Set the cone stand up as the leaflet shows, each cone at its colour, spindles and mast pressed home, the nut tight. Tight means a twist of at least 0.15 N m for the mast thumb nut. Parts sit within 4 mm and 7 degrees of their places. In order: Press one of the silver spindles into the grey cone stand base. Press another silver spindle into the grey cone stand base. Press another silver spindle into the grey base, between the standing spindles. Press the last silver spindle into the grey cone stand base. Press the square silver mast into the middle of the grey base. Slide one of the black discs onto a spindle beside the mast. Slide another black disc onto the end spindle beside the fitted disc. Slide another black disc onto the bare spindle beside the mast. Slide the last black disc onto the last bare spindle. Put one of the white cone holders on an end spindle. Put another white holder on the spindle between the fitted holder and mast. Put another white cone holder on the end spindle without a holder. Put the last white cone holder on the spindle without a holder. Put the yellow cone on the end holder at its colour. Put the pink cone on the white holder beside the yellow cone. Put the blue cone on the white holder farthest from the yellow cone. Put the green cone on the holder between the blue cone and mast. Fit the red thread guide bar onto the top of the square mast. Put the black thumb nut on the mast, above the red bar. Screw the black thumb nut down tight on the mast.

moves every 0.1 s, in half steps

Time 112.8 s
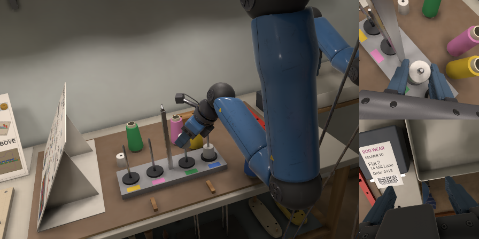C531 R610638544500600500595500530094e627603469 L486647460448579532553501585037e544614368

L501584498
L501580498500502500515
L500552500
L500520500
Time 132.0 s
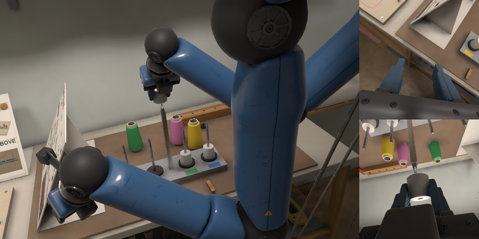C531 R472600454483579559404501472038e550594412 L427625373457579545572500569052e523617348

R451564494
R467590496
R477602497500498503500
R484594497
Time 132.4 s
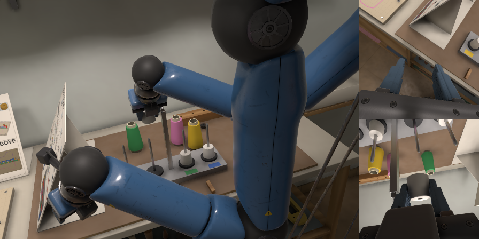C531 R463617453482579559404500471038e550593412 L427625373457579545572500569052e523617348

R488576498500498500500
R496546499
hold
hold
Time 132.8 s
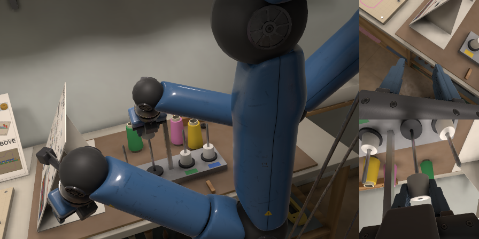C531 R461627452482579558405500470038e551594411 L427625373457579545572500569052e523617348

hold
R500500500
R500502500
R499506502
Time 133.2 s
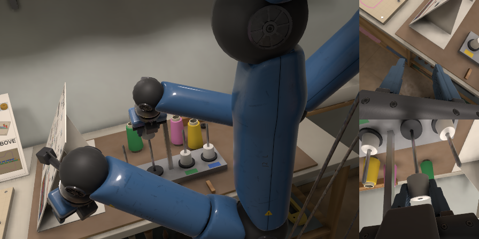C531 R461628452481579558405500470038e551594411 L427625373457579545572500569052e523617348

R499514502
R500520500
R500528500
R500550500
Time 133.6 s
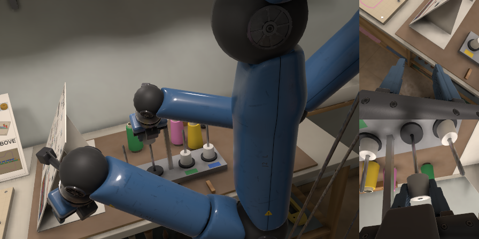C531 R461633453482579558405500470038e551594411 L427625373457579545572500569052e523617348

R500574500
R500584500
R500584500
R501584498
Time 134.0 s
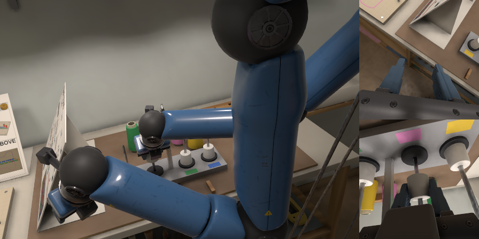C531 R461652453482579559405500470038e551594411 L427625373457579545572500569052e523617348

R501580498499500502514
R501552498
R500520500
R498504499
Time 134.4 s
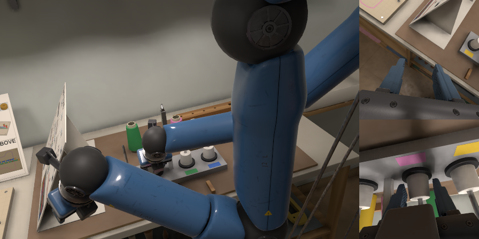C531 R461662453481579558405500470052e548592412 L427625373457579545572500569052e523617348

hold
hold
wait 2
R502464501
R503426503
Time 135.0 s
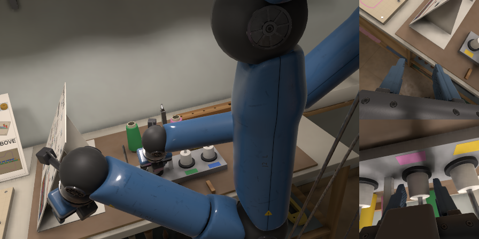C531 R461659453481579558405500470052e549593412 L427625373457579545572500569052e523617348

R505402504
R505392504
R503388503
R503390503
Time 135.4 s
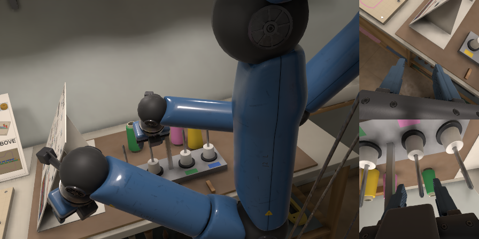C531 R462636453481579558405499470052e552595412 L427624373457579545572500569052e523617348

R502388504
R503388505
R507390508498498499500
R511402512
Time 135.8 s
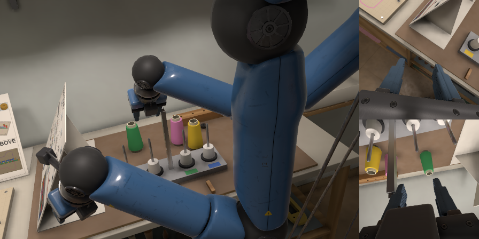C531 R463612454481580557405499469052e549592413 L427625373457579545572500569052e523617348

R519432521497498497500
R531466535495498496518
R544506551494496498500
R558536562491494498500
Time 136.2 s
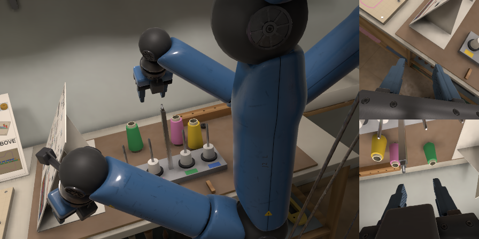C531 R468603460481581555406500467052e550593417 L427625373457579545572500569052e523617348

R562554566491494495500
R561562565491492495500
R558572562491492495500
R553576558493494497500
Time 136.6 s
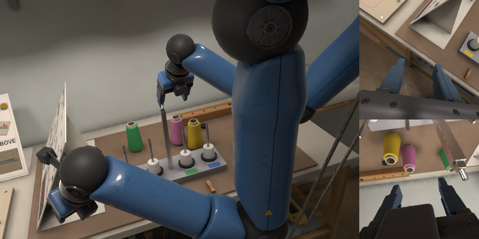C531 R483618476480586547408500461070e562601424 L427624373457579545572500569052e523617348

R551580554493496497500
R551580551493496497500
R545570546494496498500
R535554539494496498500
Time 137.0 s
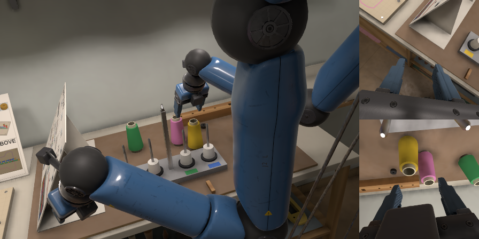C531 R493635487481589541409500458070e572606427 L427625373457579545572500569052e523617348

R519530521
R506508505
hold
hold
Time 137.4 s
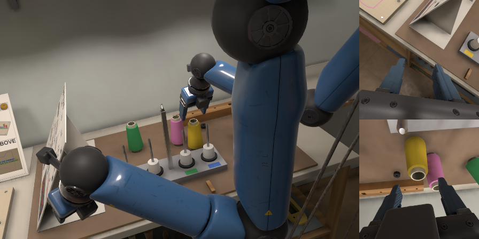C531 R496639490481590539410500457070e574606428 L427625373457579545572500569052e523617348

R498514499
R497532500
R499544502
R500548500
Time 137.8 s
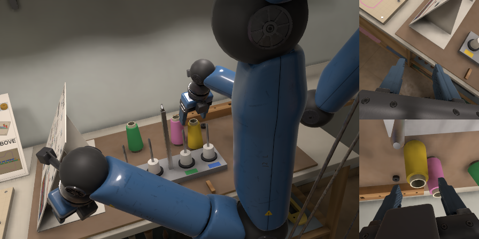C531 R496645490481590539410500457070e574607427 L427625373457579545572500569052e523617348

R501550498
R501546498500498500460
R500532500502498501460
R500516500502500501460
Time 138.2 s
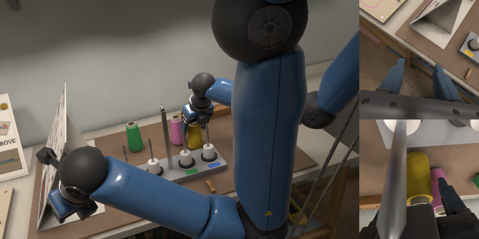C531 R496654490481590539410500457070e576607427 L427625373457579545572500569052e523617348

R500506500
hold
R500500500500500500460
R500498500500500500490
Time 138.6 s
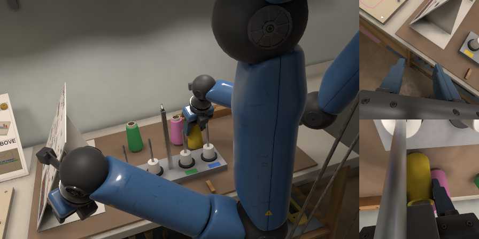C531 R496655490481590540410500457047e576607427 L427625373457579545572500569052e523617348

R500498500500500500490
R500498500500500500490
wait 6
R500498500
hold
hold
R497462497
R492426494500498500500
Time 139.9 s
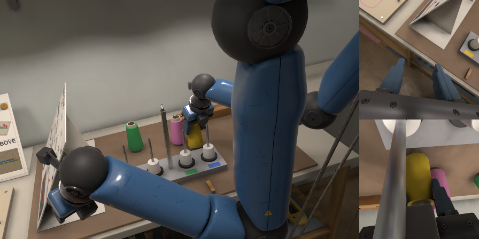C531 R495652490481590540410500457047e575607427 L427625373457579545572500569052e523617348

R483404486500494500500
R475398477500492500500
R467396471498490499500
R460398467498488499500
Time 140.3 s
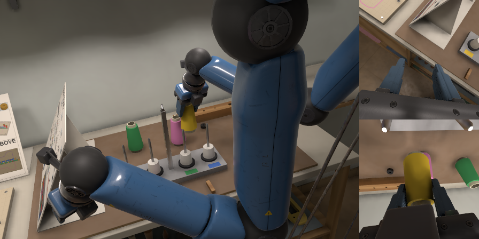C531 R490630486479590539412500452047e570604428 L427625373457579545572500569052e523617348

R456400465500488500500
R453402462500488500500
R452404461500486500500
R452404461500486500500
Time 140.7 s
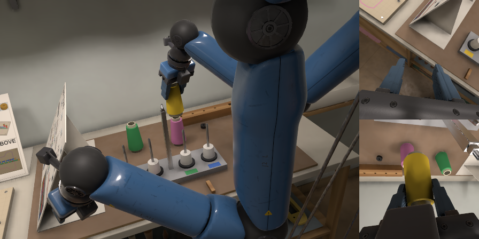C531 R480609478475590536418500443047e558597429 L427625373457579545572500569052e523617348

R453404459500486500500
R452408461500486500500
R450424460499486502500
R450444457500484500500
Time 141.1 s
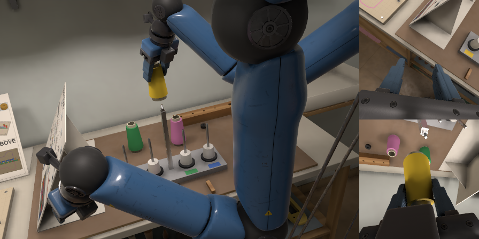C531 R469590469471590533424500435047e546586429 L427625373457579545572500569052e523617348

R447482454500484500500
R441520452500482500500
R438550450500482500500
R436566446500480503500
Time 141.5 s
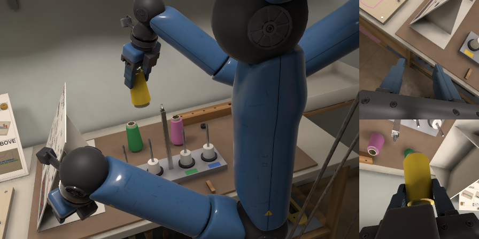C531 R457592458468590529433501425047e541582424 L427625373457579545572500569052e523617348

R436576446500480503500
R439578448499482502500
R450570457499486502500
R464560468500488503500
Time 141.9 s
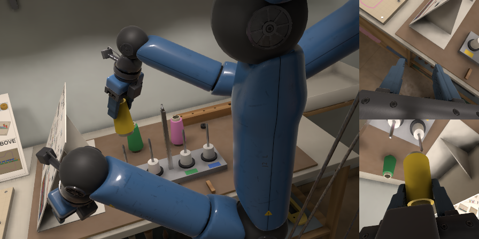C531 R443609447464590525444500417047e539581419 L427625373457579545572500569052e523617348

R483534483
R495512496500498500500
hold
hold
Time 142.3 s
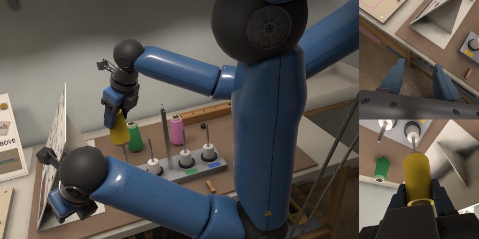C531 R441613445463590524446500416047e539580418 L427625373457579545572500569052e523617348

hold
hold
R503506500
R503514500
